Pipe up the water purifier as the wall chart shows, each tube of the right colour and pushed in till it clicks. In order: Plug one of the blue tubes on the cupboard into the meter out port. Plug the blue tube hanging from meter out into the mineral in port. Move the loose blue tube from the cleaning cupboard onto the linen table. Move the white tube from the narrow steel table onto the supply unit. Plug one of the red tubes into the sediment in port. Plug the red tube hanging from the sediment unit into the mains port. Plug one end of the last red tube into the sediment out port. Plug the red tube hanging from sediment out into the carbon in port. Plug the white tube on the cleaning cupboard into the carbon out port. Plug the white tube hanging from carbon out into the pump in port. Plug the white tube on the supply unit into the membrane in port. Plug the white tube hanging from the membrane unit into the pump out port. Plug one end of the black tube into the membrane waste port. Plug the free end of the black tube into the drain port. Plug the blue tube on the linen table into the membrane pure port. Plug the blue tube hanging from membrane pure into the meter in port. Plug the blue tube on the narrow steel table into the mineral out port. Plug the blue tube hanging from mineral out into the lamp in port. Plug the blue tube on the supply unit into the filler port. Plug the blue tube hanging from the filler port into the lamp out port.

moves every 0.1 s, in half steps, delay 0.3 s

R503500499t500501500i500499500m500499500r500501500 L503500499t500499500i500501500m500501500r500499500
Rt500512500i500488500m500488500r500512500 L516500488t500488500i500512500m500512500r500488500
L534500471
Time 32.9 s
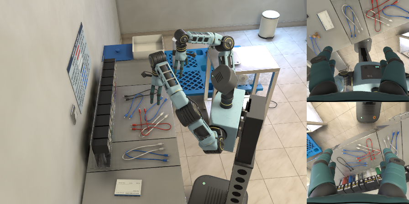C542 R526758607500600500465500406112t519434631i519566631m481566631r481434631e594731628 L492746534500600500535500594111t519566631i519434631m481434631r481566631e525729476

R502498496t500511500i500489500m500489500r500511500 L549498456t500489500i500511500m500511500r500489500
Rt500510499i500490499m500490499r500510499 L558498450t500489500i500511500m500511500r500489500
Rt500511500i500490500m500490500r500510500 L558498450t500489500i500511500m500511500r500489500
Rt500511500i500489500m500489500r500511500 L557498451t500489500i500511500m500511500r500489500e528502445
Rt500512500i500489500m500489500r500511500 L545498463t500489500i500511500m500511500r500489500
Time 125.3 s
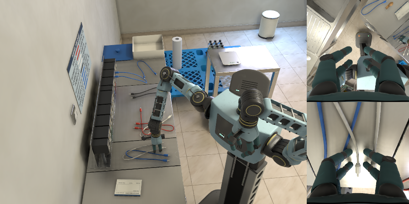C542 R483864538500600500488500599023t518481631i519520631m481520631r481480631e508751581 L566710410500600500434500575025t519521631i519479631m481479631r481521631e632693404

Rt500504500i500496500m500496500r500504500
Rt500504500i500496500r500504500
Rt500504500i500496500m500496500r500504500
Rt500504500i500496500r500504500
Rt500504500i500496500m500496500r500504500
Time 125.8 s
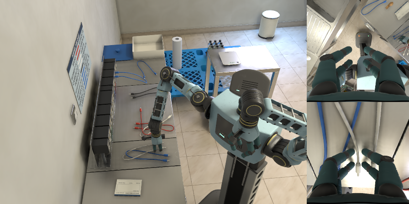C542 R484864538500600500488500599013t518486631i519516631m481516631r481485631e508751581 L566710410500600500434500575025t519521631i519479631m481479631r481521631e632693404

Rt500504500i500501500m500501500r500499500
Rt500504500
Rt500504500
Rt500504500
Rt500504500m500501500
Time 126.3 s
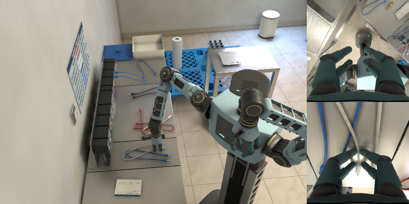C542 R484863538500600499488501599004t518492631i519512631m481516631r481487631e508751581 L566710410500600500434500575025t519521631i519479631m481479631r481521631e632693404

Rt500504500
Rt500501500
Rt500505498i500492498m500492498r500508498
Rt500509495i500485494m500485495r500515494
Rt500512493i500481491m500481492r500519491
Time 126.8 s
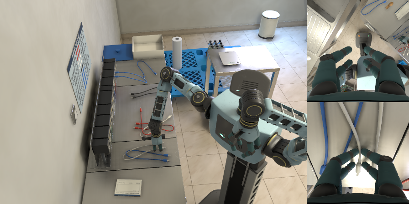C542 R484863537499600499488501599003t518495631i519515631m481517631r481486631e508751581 L566710410500600500434500575025t519521631i519479631m481479631r481521631e632693404

Rr500517492
Ri500482492m500483493
hold
hold
R495470504
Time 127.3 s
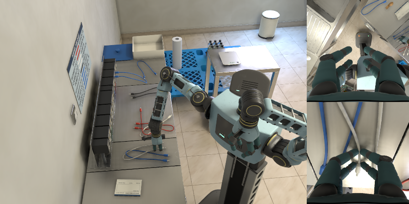C542 R484864537500600499488501599001t518495630i519512630m481514630r481489630e508751581 L566710410500600500434500575025t519521631i519479631m481479631r481521631e632693404

R489434503501498498500e539480524
R480406498500478500500t500511495i500485494m500486494r500514494e549474527
R475398495500454500500t500512495i500484493m500484494r500515493e546480523
R471402495500432500500t500513494i500483492m500484493r500516492
R467408493500420500500
R464414494500414500500i500482492
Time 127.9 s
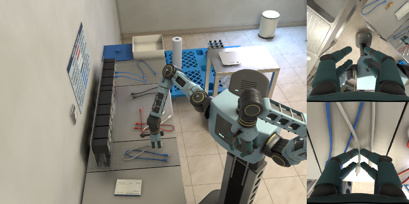C542 R481855538500600499484501599001t518495630i519512630m481514630r481489630e514748585 L565710411501600500434500575025t519521631i519479631m481479631r481521631e632693404

R462416495501412498500
R463416496501410498500
R466414495499410497500
R468412496501412498500e503504504
R468412496503412499500e496508500
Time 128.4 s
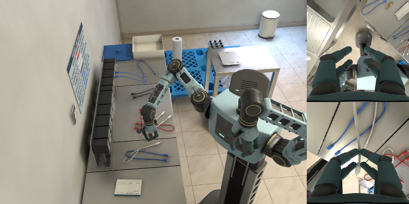C542 R474834537500600500432500573001t519495631i519512630m481514630r481489630e520744587 L566710410500600500434500575025t519521631i519479631m481479631r481521631e632693404

R472414496512414500500e482508492
R474416497522414498500e469504485
R477414496527416501500e466506483
R479414497528416504500
R480414498527416508500
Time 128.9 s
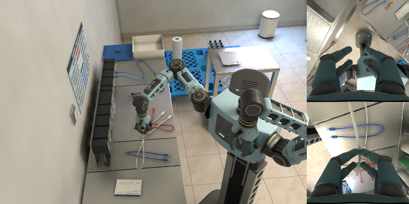C542 R466815537501600503401501514001t519495631i519512630m481514630r481489630e519745587 L566710411500600500434500575025t519521631i519479631m481479631r481521631e632693404

R483414502527416513500
R483414502525416516500
R483414502523416520500
R483416502521418521500
R483416502517418523500e536500518
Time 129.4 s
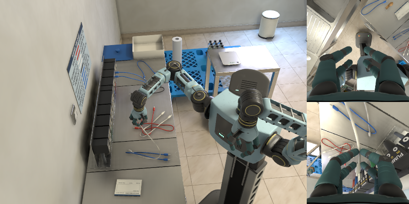C542 R460796537489597520413501451001t519495631i519512630m481514630r481489630e515745585 L565710410500600500434500575025t519521631i519479631m481479631r481521631e632692404

R484416505513418526500e551506524
R484416505510418528500
R483416506505418528500
R483412506504422530500
R481394505500442537500
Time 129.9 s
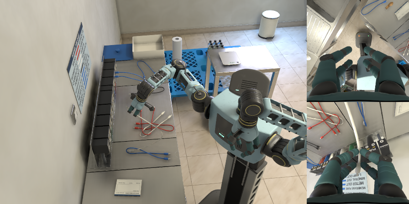C542 R455777537460590518460500408001t519495631i519512630m481514630r481489630e521744588 L566710410500600500434500575025t519521631i519479631m481479631r481521631e632692404

R479374505498466545500e516518504
R487358502496486544500e489516499
R497352501495496538500e475504495
R507366499494500527500e459490487
R512392500e449484481
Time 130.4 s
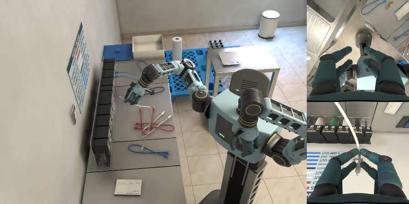C542 R449755538435575493510500401000t519495631i519512630m481514630r481489630e532748591 L566710411500600500434500575025t519521631i519479631m481479631r481521631e632693404

R510434499
hold
hold
hold
R505498498
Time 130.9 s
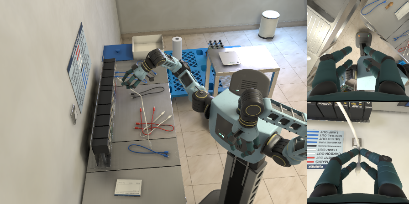C542 R449728538422562490513500401000t519495631i519512630m481514630r481489630e524747589 L566710411500600500434500575025t519521631i519479631m481479631r481521631e632693404

hold
hold
hold
R506502473500482500500
R509506443500462500500
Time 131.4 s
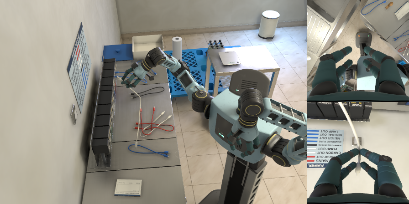C542 R449727538422562490512500401000t519495631i519512630m481514630r481489630e523746588 L566710411500600500434500575025t519521631i519479631m481479631r481521631e632693404

R511510410500440500500
R512514388500424500500
R512516374500414500500
R513516370500412500500m500483493
R514516368500412500500
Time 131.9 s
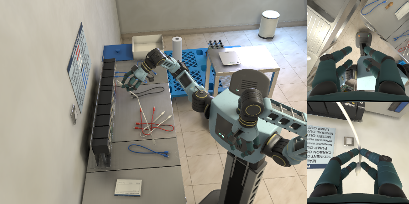C542 R450728529425562476531500405000t519495631i519512630m481514630r481489630e521748588 L566710411500600500434500575025t519521631i519479631m481479631r481521631e632693404

R512516367498412499500
R512516367497412501500
R511516364498414499500
R513516361505426498500
R514520359515440497500
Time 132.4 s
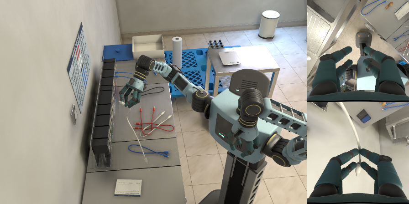C542 R452733500457563436583500444000t519495631i519512630m481514630r481489630e509748582 L566710411500600500434500575025t519521631i519479631m481479631r481521631e632693404

R516538363533464498500e413488363
R520560374547484498500
R519590399555498500500
R517616427555502500500
R514634453555502500500
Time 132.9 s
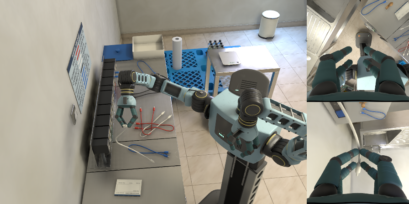C542 R454738469497570429600499494000t519496631i519512630m481514630r481489630e487748558 L565710411500600500434500575025t519521631i519479631m481479631r481521631e632693404

R512640466553502500500
R514644475553502500500
R514646483552500501500e493522439
R517646489549500502500
R517646494545500502500
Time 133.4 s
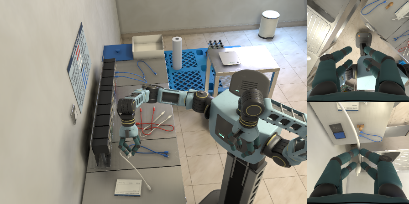C542 R456765452499593464600499496000t519496630i519512630m481514630r481489630e479748537 L566710410500600500434500575025t519521631i519479631m481479631r481521631e632693404

R518646496530500500500
R518646501
R527644508
R538642514e505546516
R553636520
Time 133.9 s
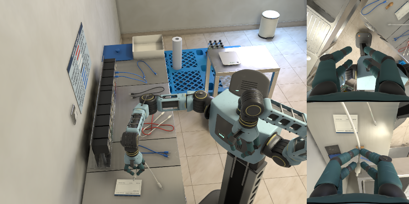C542 R459799450500600499600500496000t519496630i519512630m481514630r481489630e478755524 L566710410500600500434500575025t519521631i519479631m481479631r481521631e632692404

R564630524
R571626528
R573624529
R565614527500500500500
R554600523
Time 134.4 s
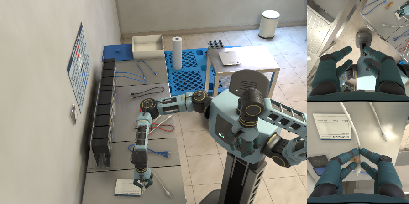C542 R468831453500600501600500496000t519496630i519512630m481514630r481490630e479766528 L566710411500600500434500575025t519521631i519479631m481479631r481521631e632693404

R539580517
R527562513
R518544508
R515532506
R510518503t500508496i500488495m500489495r500511495
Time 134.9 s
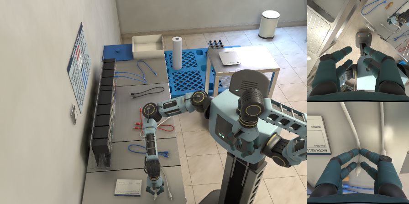C542 R481856458500600501600500495000t519496630i519512630m481514630r481490630e482776530 L566710410500600500434500575025t519521631i519479631m481479631r481521631e632693404

Rt500505498i500493498m500494498r500506498
hold
hold
hold
Rt500504498r500506498
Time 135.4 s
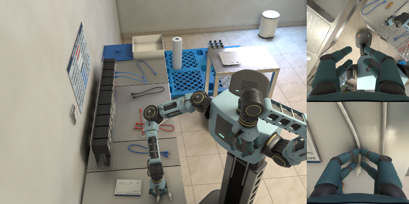C542 R484863459500600501600500495000t519496630i519512630m481514630r481489630e483779529 L566710410500600500434500575025t519521631i519479631m481479631r481521631e632693404

R502500501t500498499i500498499m500497499r500501499
Rt500489500i500505500m500503500r500495500
Rt500485501i500508501m500506501r500492501
Rt500487501r500492501
hold
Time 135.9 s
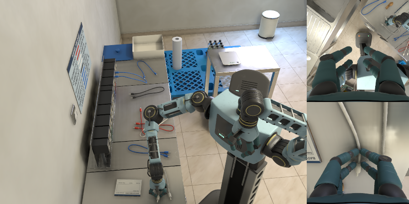C542 R484863459500600501600500495001t519495631i519512631m481514631r481488630e483779529 L566710410500600500434500575025t519521631i519479631m481479631r481521631e632693404

Rm500502500r500497500
Ri500501500r500499500
hold
hold
R502454501t500499500i500501500m500501500r500499500e492476507
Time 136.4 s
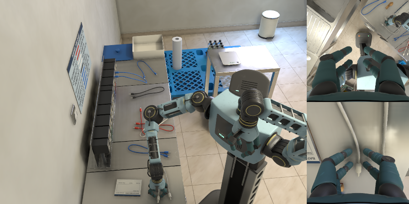C542 R484863459500600501600500495024t519480631i519520631m481520631r481480631e483779529 L566710410500600500434500575025t519521631i519479631m481479631r481521631e632693404

R502418501
R502424501
R502460501
hold
hold
R502498501
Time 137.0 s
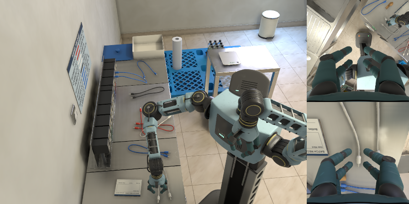C542 R484852459500600500600500495025t519479631i519521631m481521631r481479631e482775531 L566710410500600500434500575025t519521631i519479631m481479631r481521631e632693404

hold
B497497500
B493491500
B488484500
B483477500
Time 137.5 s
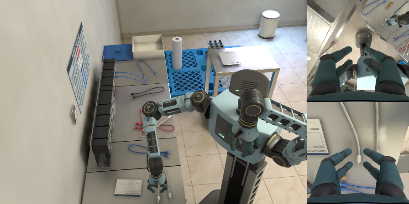C542 R484852459500600501600500495026t519479631i519521631m481521631r481479631e481774532 L566710410500600500434500575025t519521631i519479631m481479631r481521631e632693404

B478471500
B474466500
B471461500
B468457499
B464453499
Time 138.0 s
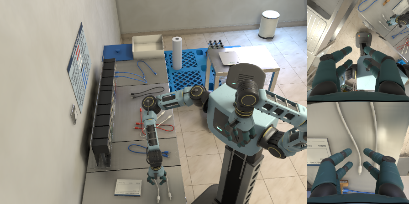C542 R483851474500600501600500495026t519479631i519521631m481521631r481479631e481774544 L565710425500600500434500575025t519521631i519479631m481479631r481521631e631692416

B462450500
B460447500
B459446500
B458445500
B458445499
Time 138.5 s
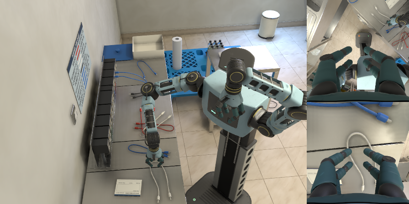C542 R480851505500600501600500495026t519479631i519521631m481521631r481479631e478774575 L562710457500600500434500575025t519521631i519479631m481479631r481521631e629693447

B458445499
B460447500
B462450500
B464453500
B467456500
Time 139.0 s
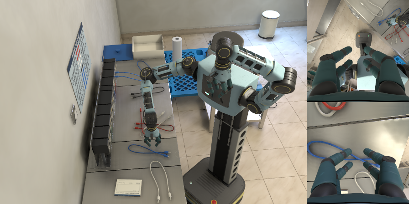C542 R477851544500600501600500495026t519479631i519521631m481521631r481479631e475774613 L559710495500600500434500575025t519521631i519479631m481479631r481521631e625693485

B470461500
B474466500
B479471500
B483477500
B487484499
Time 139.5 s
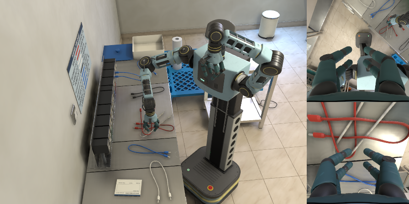C542 R475852575500600500600500495026t519479631i519521631m481521631r481479631e473774645 L556709526500600500434500575025t519521631i519479631m481479631r481521631e623693516

B492490499
hold
hold
hold
hold
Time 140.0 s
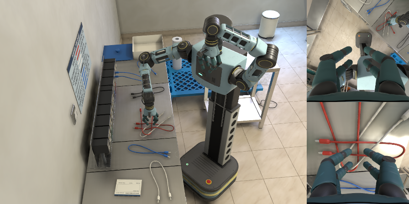C542 R474851587500600500600500495026t519479631i519521631m481521631r481479631e472774659 L555709538500600500434500575025t519521631i519479631m481479631r481521631e622693530

hold
R502498505500502500500 L500502509
R494498506500518500500 L482526513496504503500e489508483
R487498507500536500500 L457558515493510508500e478518465
R480498512500558500500 L431590521491514513500e470522458
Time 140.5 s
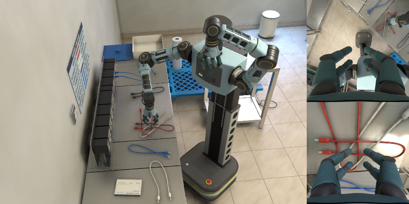C542 R474851586500600501600500495026t519479631i519521631m481521631r481479631e472774659 L556710538500600500434500575025t519521631i519479631m481479631r481521631e622693531

R472498517500574500500 L414614528489518517500e459526459
R471496520500582500500 L404626536488520518500e450524463
R470496522499584502500 L403630540489522519500e444520474
R471494520499586502500 L403630540490522522500e440514485
R471496519498586499500 L404632538490522522500e435514494
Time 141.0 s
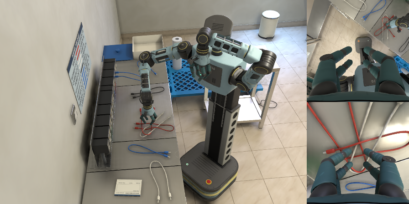C542 R470851589500600501591500458026t519479631i519521631m481521631r481479631e472774661 L542727542493600493441501581025t519521631i519479631m481479631r481521631e617696525

R471496519498586499500 L404632536490522522500e428514502
R471496519500584500500 L404632536492524523500e421516507
R471496520500584500500 L403632535492524523500
R471496520500582500500 L403632535492522523500
R473496519500570500500 L403632535494522524500
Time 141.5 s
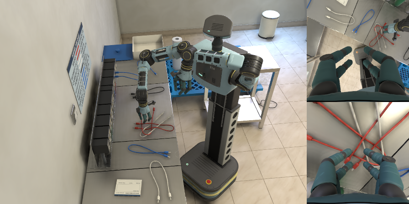C542 R463850593501600500545499411026t519479631i519521631m481521631r481479631e473774666 L519756550478597487455502589025t519521631i519479631m481479631r481521631e602699523

R477496517502554501500 L404632536495522525500
R485496510501532503500 L404632536495524525500e401546539
R494496503499516502500 L405632535495522525500
L404632534494522527500
R504498500500500500500 L404632534495522525500e406600530
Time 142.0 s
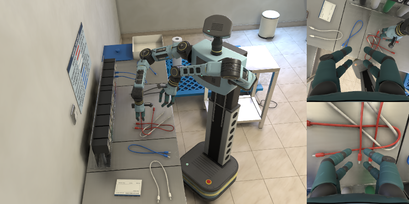C542 R456850598500600500492500400026t519479631i519521631m481521631r481479631e474773669 L496786558461591487470501595025t519521631i519479631m481479631r481521631e580705527

L405632535497520521500e414640507
L409636532498514515500e427676496
L424644522499508511500e449692497
Re499500497 L443650512e470692509
L466640504499500506500e490668518
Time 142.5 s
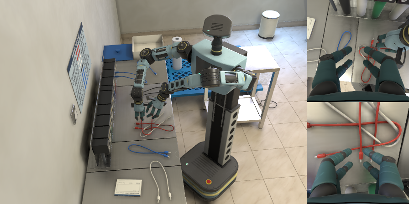C542 R456850598500600499488499401026t519479631i519521631m481521631r481479631e474773669 L473816567446584492486500599025t519521631i519479631m481479631r481521631e559724535

L482616499e501634523
L495572497e504584518
R503498499 L501534498
hold
hold
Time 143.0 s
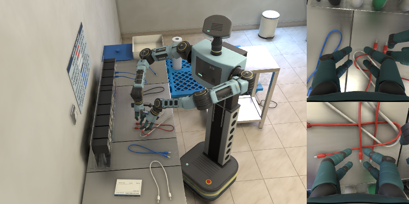C542 R456850598500600500488500401026t519479631i519521631m481521631r481479631e474773669 L462846569444583493488500599025t519521631i519479631m481479631r481521631e552763538

hold
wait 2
L504498497
L502498496
R504498500
hold
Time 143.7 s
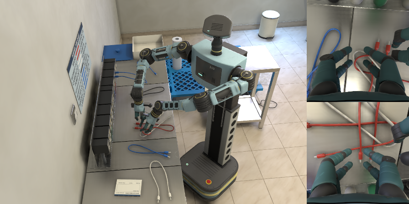C542 R456850598500600500488500401026t519479631i519521631m481521631r481479631e474773669 L462848569443582493488500599025t519521631i519479631m481479631r481521631e552767539

hold
hold
R504516493 L508516498e504520502
R503536486 L510532494e508538502
R503550486502498501500 L513546493e511544506
R502552488 L510548494
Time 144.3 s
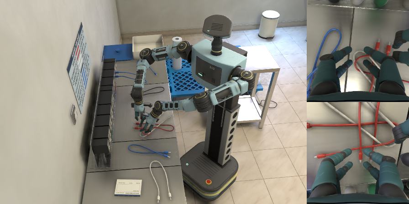C542 R456850598500600500488500401026t519479631i519521631m481521631r481479631e474773669 L462848569443582493488500599025t519521631i519479631m481479631r481521631e552767538

R503552495 L508548498
R503550499 L504544500
R504534500 L504528500
L504512500
Ri500501500
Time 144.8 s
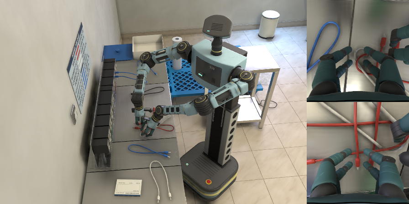C542 R456860595500600501489501401026t519479631i519521631m481521631r481479631e474778664 L463858568443582493488500599025t519521631i519479631m481479631r481521631e554775540

hold
Ri500501500
Rt500505500i500496500m500495500r500505500 Lt500495500i500505500m500505500r500495500
hold
Li500505500
Rt500505500i500495500m500495500r500505500 Lt500495500i500506500m500506500r500494500
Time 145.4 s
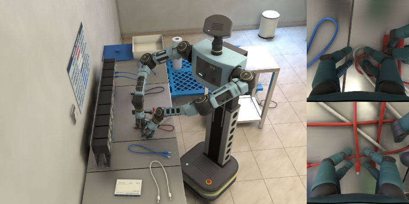C542 R456864595500600500489500401025t519479631i519520631m481521631r481479631e474779663 L463861568443582493488500599025t519521631i519479631m481479631r481521631e554777542

Rt500505500m500495500r500505500 Lt500495500i500505500m500506500r500494500
Rt500505500i500495500m500495500r500505500 Li500505500
Rt500506500i500495500m500495500r500505500 Lt500495500i500506500m500507499r500494500
Rt500506500i500495500m500500499r500500499 L502506501t500495500i500505500m500507499r500494500
R502508501t500506500i500495501 Lt500495500i500505500m500507499r500494500
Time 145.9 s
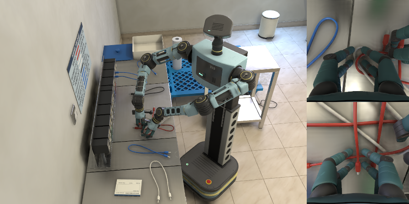C542 R456863595500600501489501401016t519482631i519515631m481515631r481485631e474779663 L464861568443582493488501599011t519513631i519486631m481481632r481516631e554777542

Rt500506499i500495500m500501499r500500499 Lt500495500i500506499m500507499r500494499
Rt500506500i500495500 Lt500495500i500506500m500506500r500494500
Rt500506499i500494499m500501500 Lt500495500i500506500r500494500
Rt500506499 Lt500494499i500506499m500507499r500494499
Rt500507499i500498499 Lt500494499i500507499m500508499r500492499
